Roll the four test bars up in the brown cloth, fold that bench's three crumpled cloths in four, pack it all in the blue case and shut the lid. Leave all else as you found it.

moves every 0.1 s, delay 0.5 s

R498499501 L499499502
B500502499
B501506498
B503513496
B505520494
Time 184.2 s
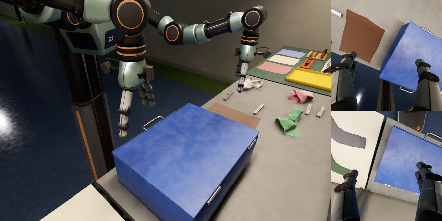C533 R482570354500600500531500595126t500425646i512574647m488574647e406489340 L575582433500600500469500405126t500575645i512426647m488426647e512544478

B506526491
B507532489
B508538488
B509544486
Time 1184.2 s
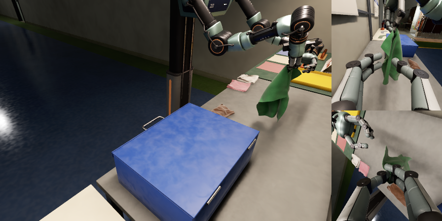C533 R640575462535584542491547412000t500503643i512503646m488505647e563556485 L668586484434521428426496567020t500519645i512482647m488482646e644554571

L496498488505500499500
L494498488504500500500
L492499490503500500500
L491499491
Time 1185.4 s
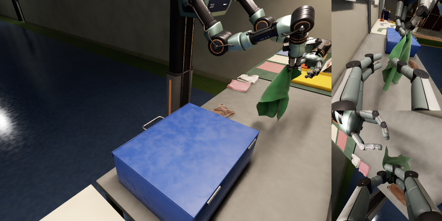C533 R640575462535584542491547412000t500503643i512503646m488505647e563556486 L662587469432531433427487568020t500519645i512482647m488482646e643548559

L491498501e505486491
hold
hold
hold
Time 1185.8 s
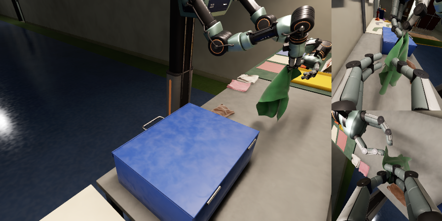C533 R640575462535584542491547412000t500503643i512503646m488505647e563556486 L657587468426531440433485573020t500519645i512482647m488482646e644544555

hold
L498498502
L498497503
hold
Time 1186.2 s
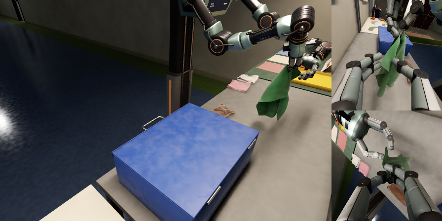C533 R640575462535584542491547412000t500503643i512503646m488505647e563556486 L655587468424531442436484575020t500519645i512482647m488482646e644541553

hold
hold
Lt500496500i500505499m500504500
Lt500495500i500506499
Lm500504500
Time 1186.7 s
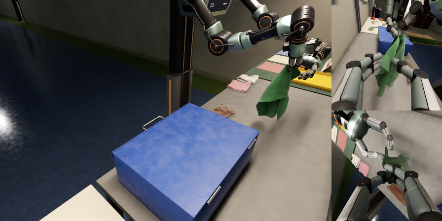C533 R640575462535584542491547412000t500503643i512503646m488505647e563556486 L655587468424531442436484575020t500519645i512482647m488482646e644543554

Lt500495500i500505500m500504500
Lt500495500i500504500m500504500
Li500504500m500504500
Lt500495500i500505500m500505500
Lt500495500m500505500
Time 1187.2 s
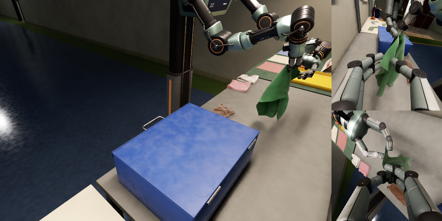C533 R640575462535584542491547412000t500503643i512503646m488505647e563556486 L655587468424531442436484575012t500515645i512487646m488486646e644542554

Li500505500m500505500
Lt500495500i500505500m500505500
Lt500495500i500505500m500505500
Lt500494500i500506500m500506500
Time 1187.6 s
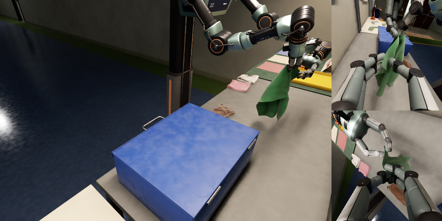C533 R640575462535584542491547412000t500503643i512503646m488505647e563556486 L655587468424531442436484575002t500510645i512491646m488490646e644542554

Lt500497499i500503499m500502499
Lt500485492i500513494m500512494
Lt500473484i500522488m500521489
Lt500467477i500528484m500527485
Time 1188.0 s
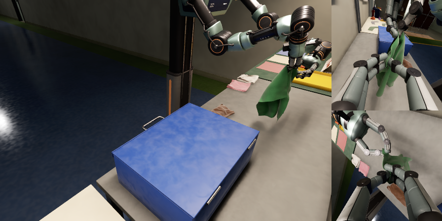C533 R640575462535584542491547412000t500503643i512503646m488505647e563556486 L655587468424531442436484575000t500507646i512494648m488494647e644542554

hold
Lt500470479m500523486
hold
hold
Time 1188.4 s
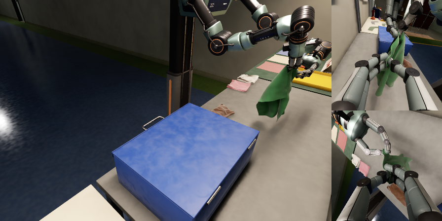C533 R640575462535584542491547412000t500503643i512503646m488505647e563556486 L655587468424531442436484575000t500505646i512496648m488496647e644542554

hold
hold
hold
hold
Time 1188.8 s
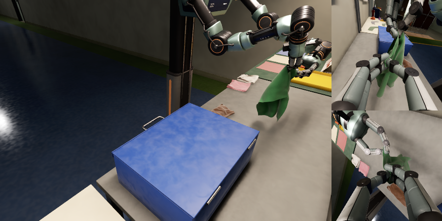C533 R640575462535584542491547412000t500503643i512503646m488505647e563556486 L655587468424531442436484575000t500503645i512497647m488500646e644542554

hold
hold
hold
hold
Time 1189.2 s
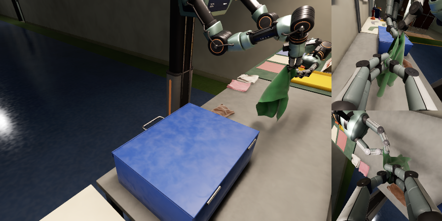C533 R640575462535584542491547412000t500503643i512503646m488505647e563556486 L655587468424531442436484575000t500503645i512497647m488500646e644542554

hold
hold
hold
hold
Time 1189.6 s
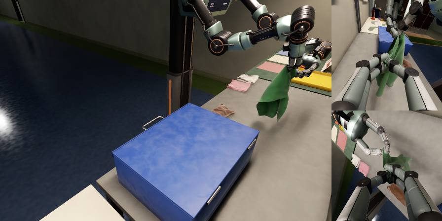C533 R640575462535584542491547412000t500503643i512503646m488505647e563556486 L655587468424531442436484575000t500503645i512497647m488500646e644542554

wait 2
Rt500522484i500479487m500477487
R498499500t500508493i500491493m500488493
Rt500488501i500507499m500504499
Rt500480502i500515500m500512500
Rt500476504i500517501m500515501
Rt500477504i500515501m500513500
Rt500491502i500506501m500505501
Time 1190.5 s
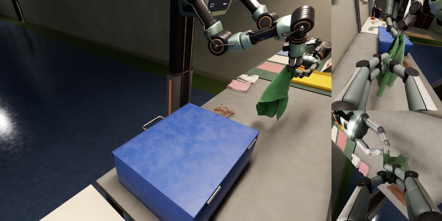C533 R640575462535584542491547412000t500503643i512503646m488505647e563556486 L655587468424531442436484575000t500503645i512497647m488500646e644542554

Rt500499500i500500501
Rt500503500i500498500m500498500
Rt500503500
R498498500t500502500
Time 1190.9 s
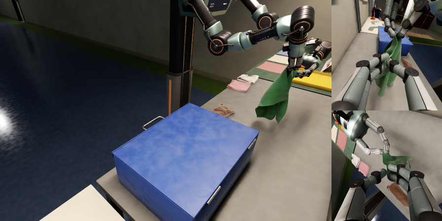C533 R640575462535584542491547412015t500484645i512516646m488516646e563556485 L655587468424531442436484575000t500503645i512497647m488500646e644542554

R497498499500500499500
R495497497499500497500 L498496502
R492494494498500495500 L498493503
R489491490497500492500 L499490503
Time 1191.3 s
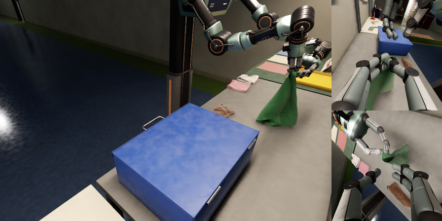C533 R640575462535584542491547412022t500479646i512519647m488519647e563556485 L655587468424531442436484575000t500503645i512497647m488500646e644542554

R486490488497500490500 L500488503500500499500
R483492488497500489500 L501486504500499498500
R482496491496500488500 L502485505499498496500
R481500495496500488500 L503483506498496493500
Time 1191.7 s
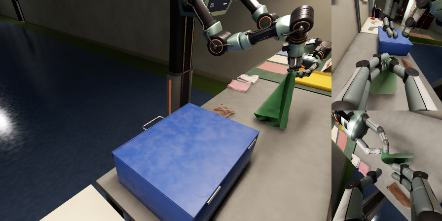C533 R639574461537583541493546412021t500481646i512518647m488518646e561557485 L655586468424531442436484575000t500503645i512497647m488500646e643544554

R480504498496500488500 L504481506497494490500
R479506500496500488500 L505480507496493488500
R478507500496500488500 L506480507496492488500
R479507500496500488500 L506480506496492488500
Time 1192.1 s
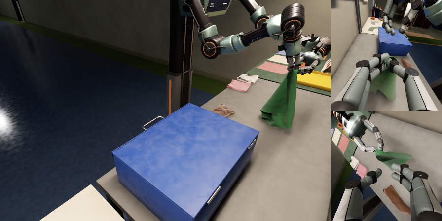C533 R634571456549579537499543410021t500481646i512518647m488518646e550562481 L656582469426532442435486575000t500503645i512497647m488500646e641548557

R479508500496500488500 L506480506496493488500
R480509501496500488500 L506481505497493488500
R482510502496500487500 L505481505497493488500
R485512505496500487500 L504482505496493488500
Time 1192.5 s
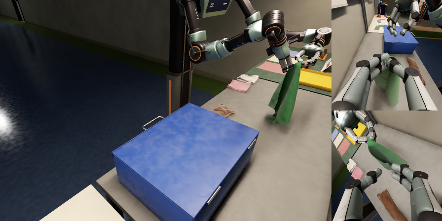C533 R626572454562571532506537407020t500481646i512518647m488518646e533567482 L659574472437540434428499569000t500503645i512498647m488500645e636556564

R489515508496500486500 L504482504496493488500
R492517510496500486500 L503484503497493488500
R493518511495500486500 L503484502497492488500
R493519511495500486500 L503484502496492488500
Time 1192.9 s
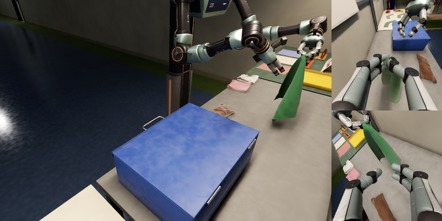C533 R618576454574561528512530405020t500481646i512518647m488518646e512569482 L662567473452547426422516560000t500503645i512498647m488500645e632560568

R493519511495500486500 L503483502496493488500
R493519511495500485500 L503484502497493487500
R493519511495500485500 L503484502497493487500
R493518511495500486500 L503485502497493488500
